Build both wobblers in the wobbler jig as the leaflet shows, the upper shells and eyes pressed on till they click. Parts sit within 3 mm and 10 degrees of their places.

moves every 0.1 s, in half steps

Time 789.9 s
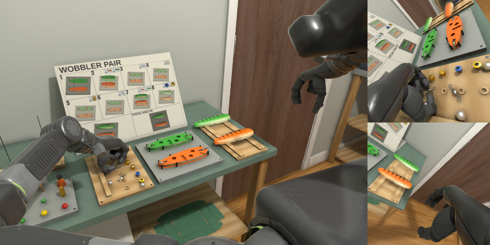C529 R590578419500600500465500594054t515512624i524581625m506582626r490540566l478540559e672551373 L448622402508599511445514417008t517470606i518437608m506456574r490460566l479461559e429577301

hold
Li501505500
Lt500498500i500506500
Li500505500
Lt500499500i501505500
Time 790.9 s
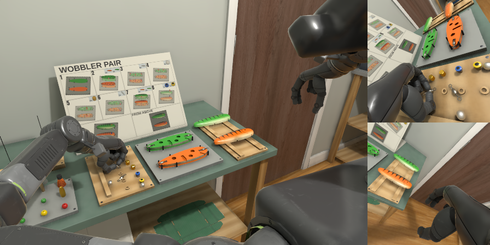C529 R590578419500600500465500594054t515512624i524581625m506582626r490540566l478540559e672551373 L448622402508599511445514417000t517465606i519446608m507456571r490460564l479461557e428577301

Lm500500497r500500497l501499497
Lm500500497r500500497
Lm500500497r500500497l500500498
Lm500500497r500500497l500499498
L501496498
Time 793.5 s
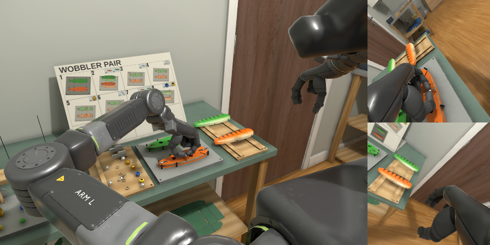C529 R591578419500600500465500594054t515512624i524581625m506582626r490540566l478540559e672551373 L501616407499600501412500453000t518464606i519446608m507455564r490458557l478459552e442571330

hold
hold
L497498497
hold
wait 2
L498504499491496496500
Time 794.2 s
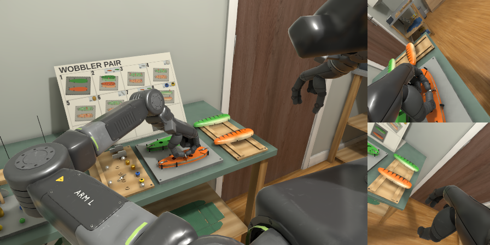C529 R591578419500600500465500594054t515512624i524581625m506582626r490540566l478540559e672551373 L500616407500600500412500453000t518464606i519447608m507455564r490458557l478459552e442571330

L497512501485492491500
L499514502486492491500
L499512497
hold
L499500497
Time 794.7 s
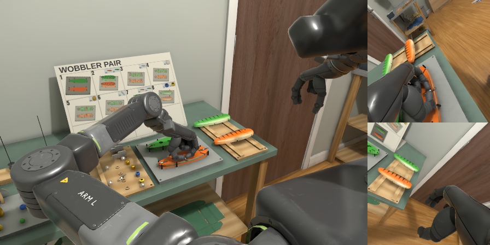C529 R591578419500600500465500594054t515512624i524581625m506582626r490540566l478540559e672551373 L500619407504600492414500449000t518464606i519447608m507455564r490458557l478459552e443573331

hold
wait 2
Lt500498499i500502499
Lt500499500i500501500
Lt500501500i500499500
Lt500502500i500498500
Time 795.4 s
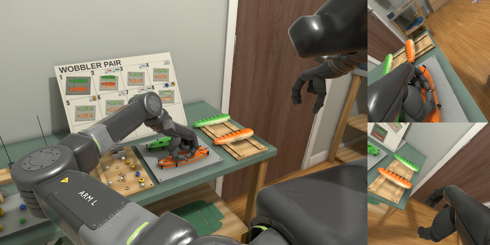C529 R591578419500600500465500594054t515512624i524581625m506582626r490540566l478540559e672551373 L500619407504600492414500449000t518465606i519446608m507455564r490458557l478459552e443573331

Lt500503500i500497500
Lt500504500i499493500m500501503r500500502l500501502
Lt500502500m500501505l500502502
Lt500500501m500501504
Lt500499500r500500502l500500502
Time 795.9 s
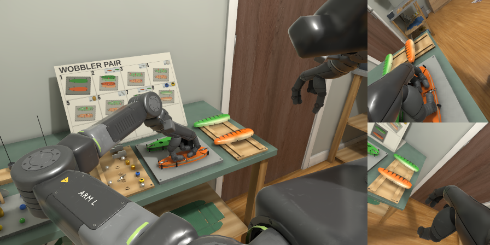C529 R591578419500600500465500594054t515512624i524581625m506582626r490540566l478540559e672551373 L500619407504600492414500449005t518468606i518439608m507456568r490458559l478460554e443573331

Lt500499500l501500501
Lr500501501
Lr500501501
hold
L499496497t500502500i500498500m500500501r500500501l500500501
L497484497500502500500t500503500m500500503r500500502l500500502
L490470493500506500500m500500504r500501503l500501502
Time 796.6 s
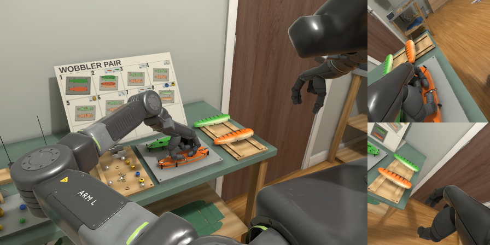C529 R591578419500600500465500594054t515512624i524581625m506582626r490540566l478540559e672552373 L500618407504600492414500450007t518468606i518437608m507457569r490459562l478460556e443573331

L466468484503514499500m500500504r500501503l501501502
L439474474505524498500r500500502l500500502
L421486466505530498500m500500502r500500502l501500502e479500468
L411492463505532498500e480500471
L409496462505534498500e484504473
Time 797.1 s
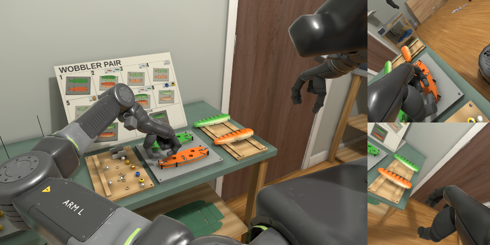C529 R590578419500600500465500594054t515512624i524581625m506582626r490540566l478540559e672551373 L482613400504600496404503472008t518470606i518437608m507457574r490460566l479461559e438572325

L412500461503534497500e488508479
L412500461503534497500e491504482
L410504461503534497500e492504488
L419506467505530498500e495502491
L428512469503528497500
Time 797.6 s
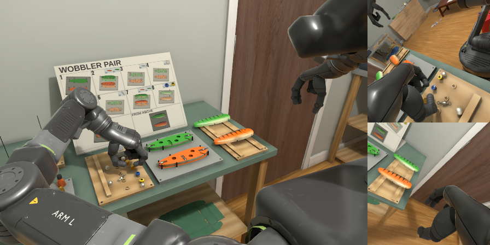C529 R590578419500600500465500594054t515512624i524581625m506582626r490540566l478540559e672551373 L462614392506600499400506498008t518470606i518437608m507457574r490460566l479461559e435574320

L455520479501520498500
L478524490500512500500
L495516497502506501500
hold
hold
hold
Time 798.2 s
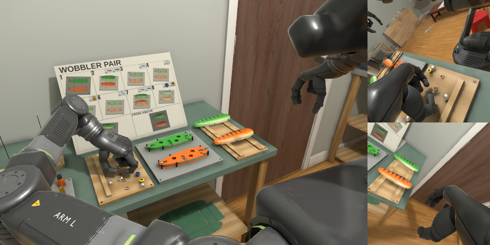C529 R590578419500600500465500594054t515512624i524581625m506582626r490540566l478540559e672551373 L455618389507600500401507509008t518470606i518437608m507457574r490460566l479461559e436576320

hold
L501510498
L501520498
L501522498
L500516500
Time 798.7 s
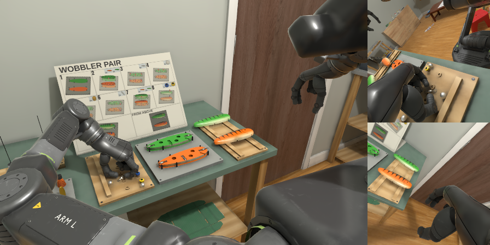C529 R590578419500600500465500594054t515512624i524581625m506582626r490540566l478540559e672551373 L455622389507600499401507509008t518470606i518437608m507457574r490460566l479461559e436577320

L500508500
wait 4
L502498496
hold
hold
hold
Lt499496501i500505500
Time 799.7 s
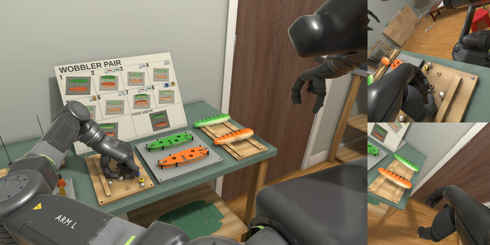C529 R590578419500600500465500594054t515512624i524581625m506582626r490540566l478540559e672551373 L455623389507600500401507509008t518470606i518437608m507457574r490460566l479461559e436578320

hold
Li500505500
Lt500497500i500499499
hold
Lt501498499
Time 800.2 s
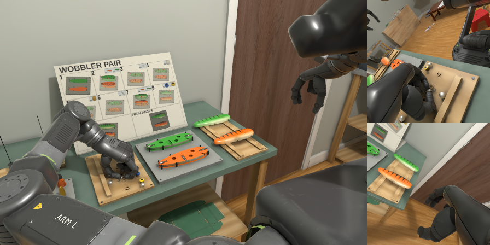C529 R591578419500600500465500594054t515512624i524581625m506582626r490540566l478540559e672551373 L455623389507600499401507509003t517465607i518439608m507457574r490460566l479461559e436578320

Lt500498500
Lt500498500
Lt500498500
Lt500498500
hold
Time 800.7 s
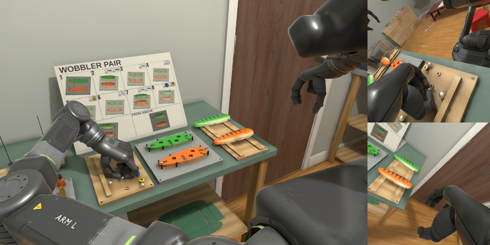C529 R590578419500600500465500594054t515512624i524581625m506582626r490540566l478540559e672551373 L455623389507600499401507509000t517462607i518438608m507457574r490460566l479461559e436578320

hold
Lt500502499i500502499
Lt501500498i501504498m500500497r500500498l500499498
Lr500500497l500500497
Lm500500497r500500497
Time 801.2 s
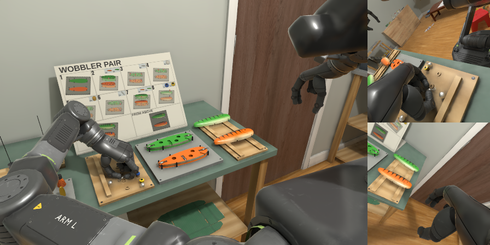C529 R591578419500600500465500594054t515512624i524581625m506582626r490540566l478540559e672551373 L455623389507600500401507509000t518462605i518439607m507457572r490460564l479461558e436578320

Lm500500497r500500497l501500498
Lt500499500m500500497r500500497l501499498
Lm500500497l501499498
Lm500500497r500500497l500500498
Li500503499m500500497r500499498l500500498
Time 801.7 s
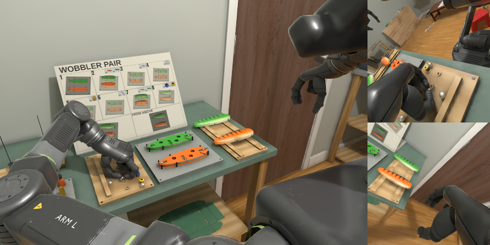C529 R591578419500600500465500594054t515512624i524581625m506582626r490540566l478540559e672551373 L456623389507600499401507509000t518462605i518439607m507457568r490460560l479460554e436578320

Lr500499498l500499498
Lm500499498
Lr500499499l500499499
L499498497t500499499r500499499
hold
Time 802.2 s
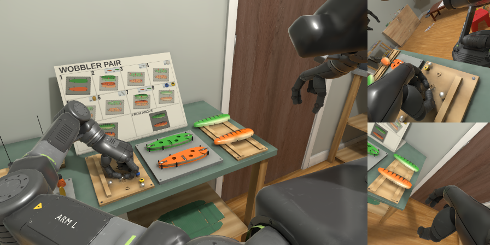C529 R591578419500600500465500594054t515512624i524581625m506582626r490540566l478540559e672551373 L456623389507600499401507509000t518462605i518440607m507456565r490459558l479459552e436578320

Li501503499r499499499
Lt500499500
hold
hold
Li500503498
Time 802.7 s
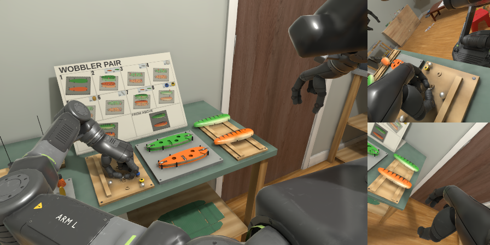C529 R591578419500600500465500594054t515512624i524581625m506582626r490540566l478540559e672551373 L456623389507600499401507509000t518461605i518440607m507455565r490458557l478459552e436578320

hold
Lt500499500
Li501503499
hold
Li501504499
hold
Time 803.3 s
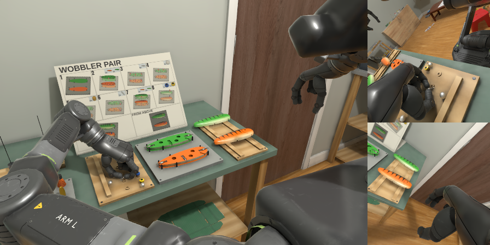C529 R591578419500600500465500594054t515512624i524581625m506582626r490540566l478540559e672551373 L456623389507600500401507509000t518460605i519440608m507455565r490458557l478459552e436578320

hold
hold
hold
L497488497
L499476497
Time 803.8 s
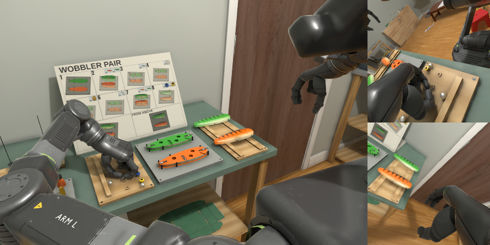C529 R590578419500600500465500594054t515512624i524581625m506582626r490540566l478540559e672551373 L455622389507600499401507509000t518460605i519443607m507456565r490458557l478459552e436578320

L506456507499494502500t500499499i500503498
L519444520499484502500t500499500i500501500
L542452546501476503500t500501502i500500502m499501510r501502509l501502508e512474526
L562468571501470503500t499498502i500503502
L572484587500468504500i500504501r500501507l500501506
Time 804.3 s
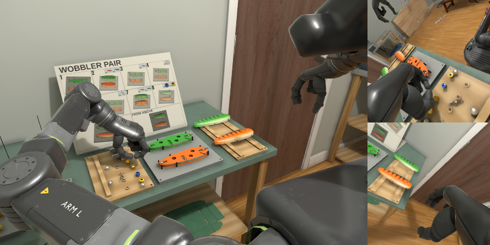C529 R590578419500600500465500594054t515512624i524581625m506582626r490540566l478540559e672551373 L463612398505600500400505493000t518460606i519444608m506457572r490460564l479461558e438572325

L575494590500466504500t499497501i500505500
L571498584500468504500t500498499i500503499m500499500
L547498555501478503500t501496497i501504497m500500497r500500497l500500497
Lt501497498i501503498
L498498499m500500497r500500497
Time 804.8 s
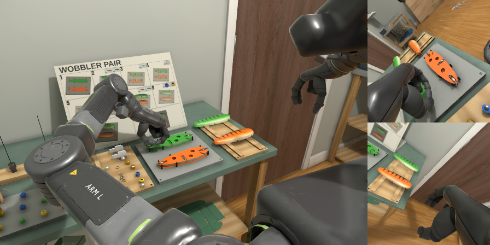C529 R591578419500600500465500594054t515512624i524581625m506582626r490540566l478540559e672551373 L477611415502600500404502472000t517458606i519447608m506457572r490460563l478461557e446572336

L497498497500500500500m500500498r500500498l501500498
L497488497t500499499i500501499
L495474496t500505500i499496499m500500501r500500501l501500501
L483456490t500510500i498491499m500500502r500499503l500500502
L463444480t500511501i498490500m500501503l500501502
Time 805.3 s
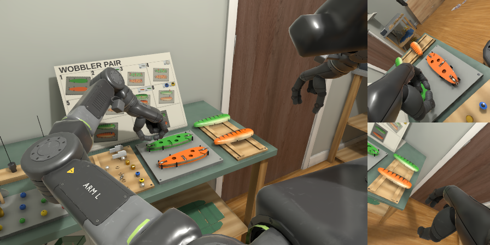C529 R591578419500600500465500594054t515512624i524581625m506582626r490540566l478540559e672551373 L475607414502600500404502472000t517462606i519443607m506457571r490460563l479461557e446570335

L445438472501500503500m500500502r500500502l500500502
L432438466t500504500m500500502r500500502l500500502
L432442466i500499500
L436450468r500500501e491472487
L448460474499500502500e494474489
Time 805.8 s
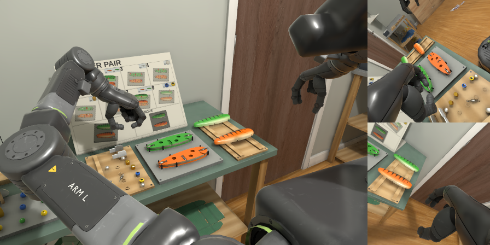C529 R590578419500600500465500594054t515512624i524581625m506582626r490540566l478540559e672551373 L457591406501600500404501472009t517470606i518436608m506457574r490459566l479461559e442563330

L465470481e498480495
L483484490
L491492496
hold
hold
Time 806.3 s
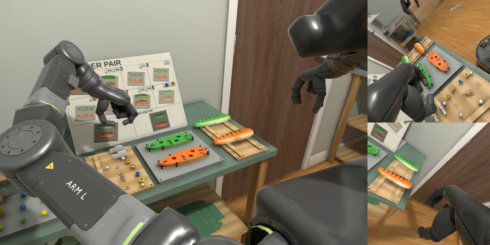C529 R590578419500600500465500594054t515512624i524581625m506582626r490540566l478540559e672551373 L454588405500600500404500472009t517470606i518436608m506457574r490459566l479461560e442560329

L502510486500504500500
L504524473500508500500
L504544458501518498500
L505554447503528495500
L505566443501534494500
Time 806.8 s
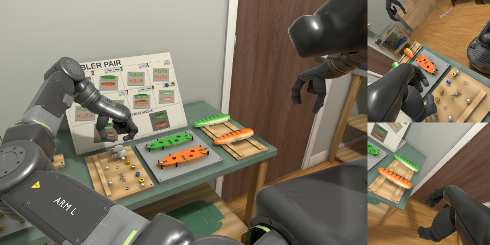C529 R590578419500600500465500594054t515512624i524581625m506582626r490540566l478540559e672551373 L455598396502600501401502487009t517470606i518436608m506457574r490459566l479461560e437566323

L503572446499536493500
L503576464499536493500e498534495
L502576481501534494500e508528510
L502560492500526496500
L500542496499516497500
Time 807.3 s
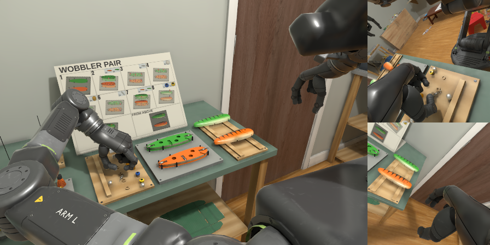C529 R590578419500600500465500594054t515512624i524581625m506582626r490540566l478540559e672551373 L455616389507600499401507515009t517470606i518436608m506457574r490459566l479461560e437575322

L501522498
hold
hold
hold
L501508498
L500518500
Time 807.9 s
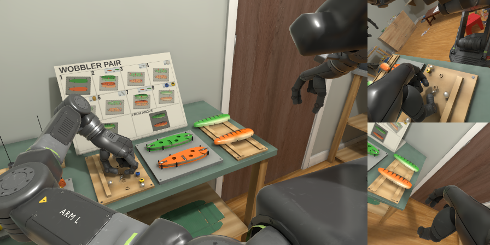C529 R590578419500600500465500594054t515512624i524581625m506582626r490540566l478540559e672551373 L455619389507600499402507516009t517470606i518436608m506457574r490459566l479461560e437576323

L500522500
L501516498
L501508498
hold
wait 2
Lt500495500i500505500
